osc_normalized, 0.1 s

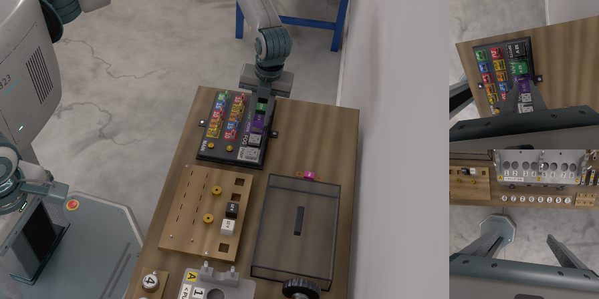R 382 -366 316, 0 0 -100, 0 -100 0, 128. L 582 288 41, -7 -1 -100, 99 11 -7, 27. Camera 798 -664 1085, -20 60 -77, 95 32 0

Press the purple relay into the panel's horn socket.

[-0.001, -0.002, 0.000, 0.000, 0.000, 0.000, -1.00, -0.002, 0.006, 0.000, 0.000, 0.000, 0.000, 1.00]
